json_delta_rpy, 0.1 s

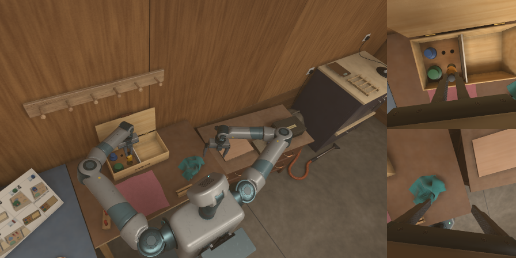R 440 -405 160, 0 0 -100, -45 -89 0, 128. L 703 94 155, 0 0 -100, 0 -100 0, 21. Base. Camera -151 355 1537, 47 -42 -77, -51 -84 14

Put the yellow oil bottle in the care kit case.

{"left": {"position": {"x": -0.4, "y": -0.1, "z": -8.5}, "grip": 0.08}}
